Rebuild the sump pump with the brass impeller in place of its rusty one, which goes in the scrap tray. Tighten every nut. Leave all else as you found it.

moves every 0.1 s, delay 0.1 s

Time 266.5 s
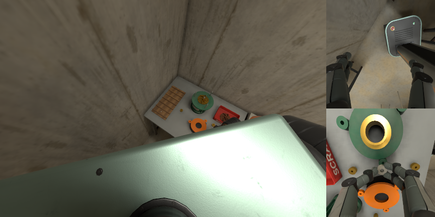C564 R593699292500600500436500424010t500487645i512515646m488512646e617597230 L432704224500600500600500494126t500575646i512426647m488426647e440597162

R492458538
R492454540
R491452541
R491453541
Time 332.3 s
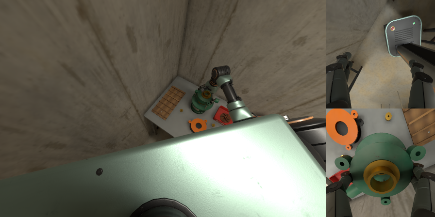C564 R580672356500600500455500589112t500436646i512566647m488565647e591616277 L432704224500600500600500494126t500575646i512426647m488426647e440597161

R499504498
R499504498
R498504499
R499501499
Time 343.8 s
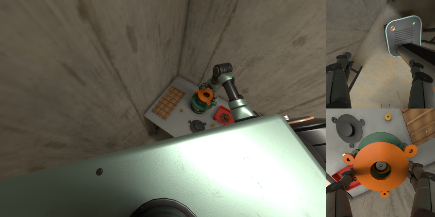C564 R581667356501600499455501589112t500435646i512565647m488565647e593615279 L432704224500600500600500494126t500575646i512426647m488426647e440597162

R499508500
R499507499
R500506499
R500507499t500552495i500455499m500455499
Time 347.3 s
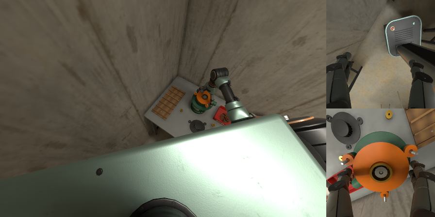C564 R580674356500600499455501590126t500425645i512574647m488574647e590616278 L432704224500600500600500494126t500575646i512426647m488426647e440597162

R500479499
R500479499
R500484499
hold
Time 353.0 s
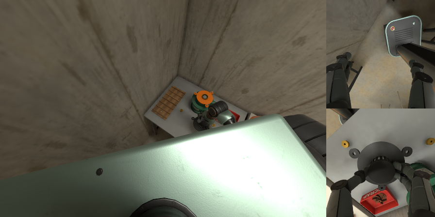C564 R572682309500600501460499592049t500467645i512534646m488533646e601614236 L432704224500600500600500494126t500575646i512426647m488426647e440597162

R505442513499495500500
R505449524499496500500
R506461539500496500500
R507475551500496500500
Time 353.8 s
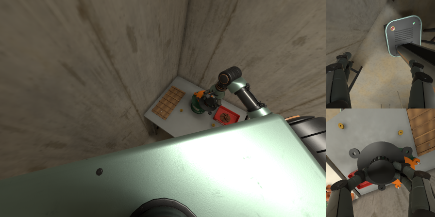C564 R578655339500600500449500586049t500467645i512534646m488533646e611606265 L432704224500600500600500494126t500575646i512426647m488426647e440597162

R506508545
R505508533501499499500
R504510518
R502510507
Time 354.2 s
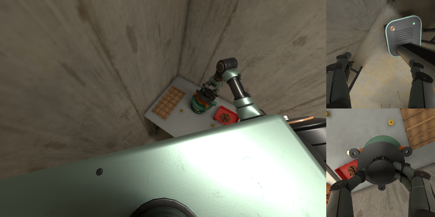C564 R581658355500600499447500585049t500467645i512534646m488533646e598612278 L432704224500600500600500494126t500575646i512426647m488426647e440597161

R500507500
hold
R500499499
hold
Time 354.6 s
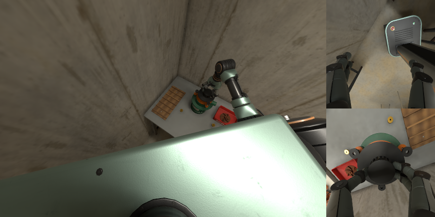C564 R581661357500600500447500585049t500467645i512534646m488533646e596613279 L432704224500600500600500494126t500575646i512426647m488426647e440597162

hold
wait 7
R499501498
R498503497501499501500
R498506497
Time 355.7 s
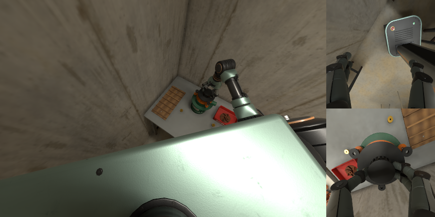C564 R581661357500600500447500585049t500467645i512534646m488533646e596613279 L432704224500600500600500494126t500575646i512426647m488426647e440597162

R499508498
R499509499
R500508499
R500507499
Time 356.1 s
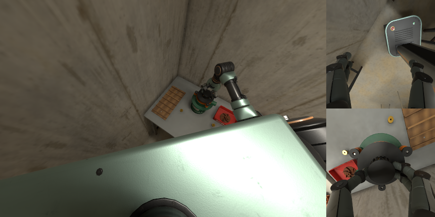C564 R581665356499600501447499584049t500467645i512534646m488533646e595614278 L432704224500600500600500494126t500575646i512426647m488426647e440597162

R499507499
hold
R500501499
hold
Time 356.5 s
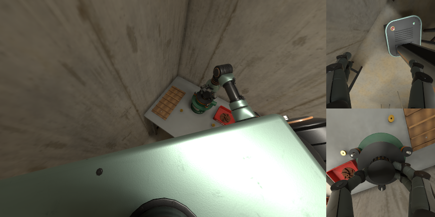C564 R581668356499600501446499584049t500467645i512534646m488533646e594615277 L432704224500600500600500494126t500575646i512426647m488426647e440597162

R500500499500500500500
Rt500531489i500472492m500473492
Rt500511498i500490499m500491499
Rt500499500i500501500m500501500
Rt500498500i500502500m500502500
Rt500497500i500503500m500503500
Rt500497500i500503500m500503500
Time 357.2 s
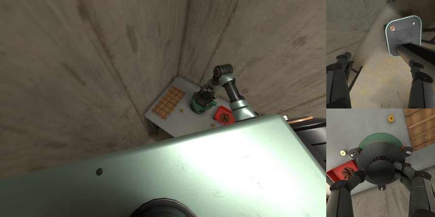C564 R581668356499600501446499584054t500465645i512537647m488536646e594614277 L432704224500600500600500494126t500575646i512426647m488426647e440597162

Rt500488500i500511500m500511500
Rt500490501i500509500m500509500
Ri500506500m500506500
hold
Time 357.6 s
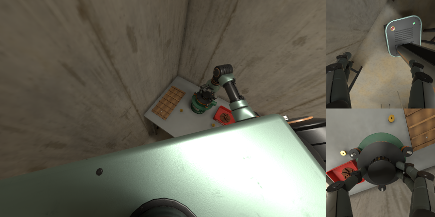C564 R581668356499600501446499584073t500455645i512545647m488545647e594614277 L432704224500600500600500494126t500575646i512426647m488426647e440597162

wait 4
R500497499
R500491499
R500485499
R499483500
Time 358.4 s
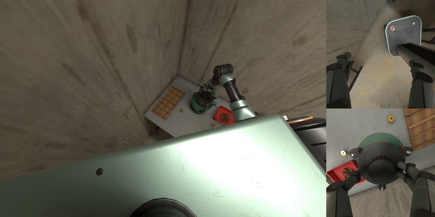C564 R581666356499600501446499584075t500453646i512545647m488545647e595614278 L432704224500600500600500494126t500575646i512426647m488426647e440597162

R499485500
R500491499
hold
hold
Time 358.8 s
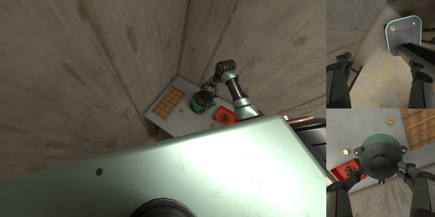C564 R581661356499600501446499584075t500453646i512545647m488545647e597613278 L432704224500600500600500494126t500575646i512426647m488426647e440597162

hold
R490497494500493500500t500508500i500492500m500492500
R478495488500484500500t500512500i500488500m500488500
R465494482500475499500t500512500i500488500m500488500
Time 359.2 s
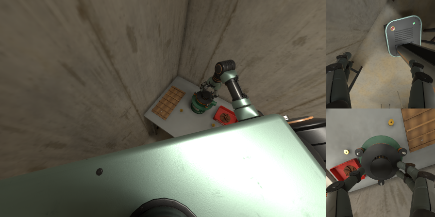C564 R577660354499600501438499579063t500459646i512540647m488540647e595614277 L432704224500600500600500494126t500575646i512426647m488426647e440597162

R457494480501469499500t500512500i500488500m500488500
R449499480500464500500m500493500
R445507482500462500500t500512497i500491498m500491498
R444518487500460499500t500503500i500497500m500497500
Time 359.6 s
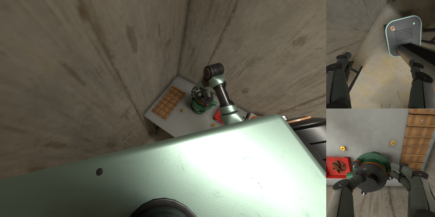C564 R558660347499600501409499541039t500472645i512528646m488528646e578623273 L432704224500600500600500494126t500575646i512426647m488426647e440597162

R448529493500459499500t500509498i500493499m500493499
R458540500500459499500t500523492i500482495m500482495
R469549504500459500500t500505499i500496499m500496499
R483554505500460500500t500493502i500503501m500503501
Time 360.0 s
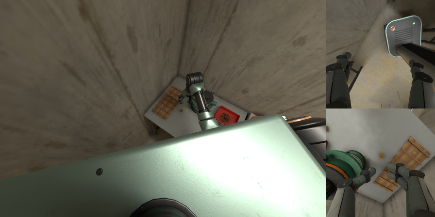C564 R540676346500600501401500485010t500489641i512516643m488516643e557627269 L432704224500600500600500494126t500575646i512426647m488426647e441597162

R496557505500460500500m500509503
R507552504500464500500
R513545503501469500500i500502501m500502501
R513533501501477500500
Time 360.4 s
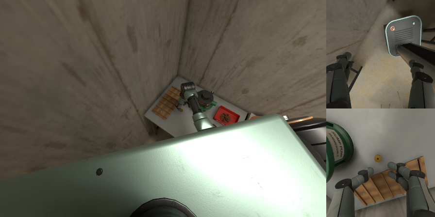C564 R540697348500600500421500439032t500475645i512524646m488524646e556626271 L432704224500600500600500494126t500575646i512426647m488426647e441597162

R510523499501484500500
R506510500500492500500
R502503499500497500500
hold
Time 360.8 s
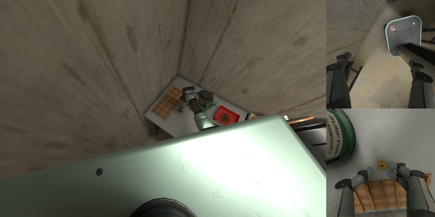C564 R543704348500600500431500427033t500474645i512524647m488525647e558626272 L432704224500600500600500494126t500575646i512426647m488426647e440597162

hold
hold
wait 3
R498509500
R496518500
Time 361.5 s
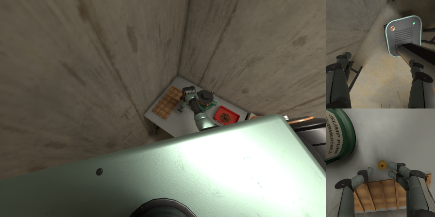C564 R543704348500600500431500427033t500474645i512524647m488525647e558626272 L432704224500600500600500494126t500575646i512426647m488426647e441597162

R497522499
R499519500
R501512499
hold
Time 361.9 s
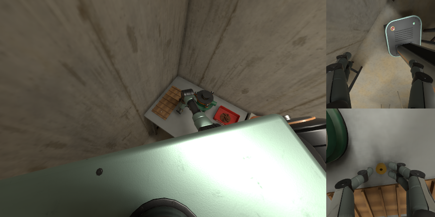C564 R542712348500600500431500427033t500474645i512524647m488525647e556625275 L432704224500600500600500494126t500575646i512426647m488426647e441597162

hold
hold
Rt500503500i500496500m500496500
Rt500511500i500488500m500488500
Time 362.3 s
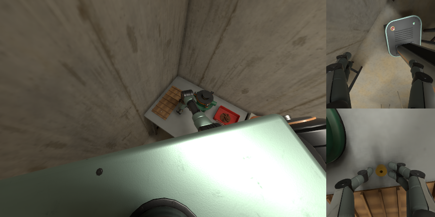C564 R542713348500600500431500427033t500475645i512524647m488524647e556625275 L432704224500600500600500494126t500575646i512426647m488426647e441597162

Rt500511500i500488500m500488500
Rt500502499i500498499m500498499
Rt500510496i500492497m500493497
Rt500520490i500485493m500486493
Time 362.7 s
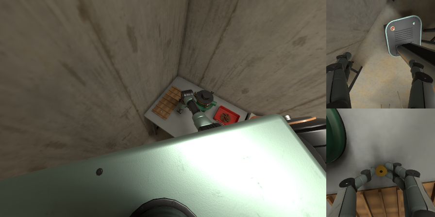C564 R542713348500600500431500427020t500480645i512517647m488517647e556625275 L432704224500600500600500494126t500575646i512426647m488426647e441597162

R500498500t500526487i500480491m500480491
R500489500t500524488i500480491m500481492
R500478500500498500500i500479491
R500466501500495500500t500521490i500481492m500484494
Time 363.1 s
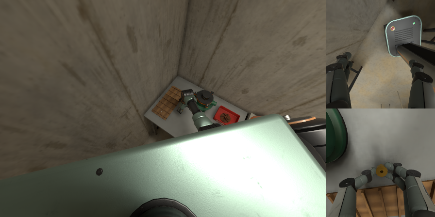C564 R542709348500600500432500427015t500484644i512517646m488515645e556625274 L432704224500600500600500494126t500575646i512426647m488426647e441597162

R500457502500493500500t500516494i500485494m500488496
R502446504500491500500t500517493i500484494m500487496
R505439505500489500500t500520491i500482493m500485494
R511438507500488500500t500523489i500480492m500483493
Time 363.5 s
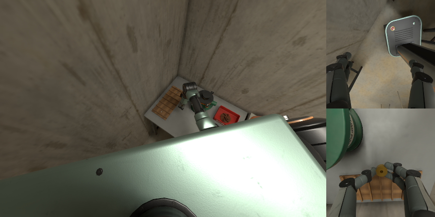C564 R543688350500600501441501419015t500483644i512517646m488515646e559626271 L432704224500600500600500494126t500575646i512426647m488426647e441597162

R517437510500488500500t500524488i500479491m500482492
R527442512499488500500
R535448513499488500500
R545457515499488500500
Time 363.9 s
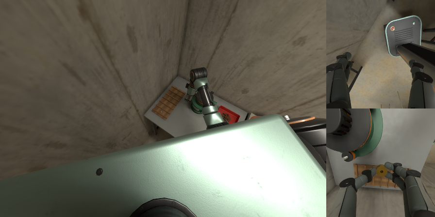C564 R551667353500600501454501411015t500484644i512517646m488515646e566624276 L432704224500600500600500494126t500575646i512426647m488426647e441597162

R552466517500488500500
R557476517500489500500
R560484518500489500500
R559493517500489500500t500521490i500480492m500484493
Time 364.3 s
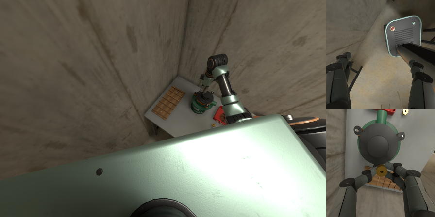C564 R575654361500600500471500404015t500484644i512517646m488515646e590613285 L432704224500600500600500494126t500575646i512426647m488426647e440597162

R555499515500489500500t500515493i500484494m500488495
R546503512500491500500
R535505509500493500500
R519509505t500517493m500487495
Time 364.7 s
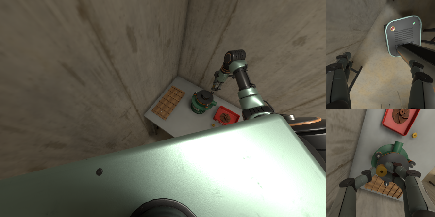C564 R593655366499600500483500401015t500483644i512517646m488515646e599607287 L432704224500600500600500494126t500575646i512426647m488426647e440597162

R507510502t500516493m500488495
R500507499
hold
hold
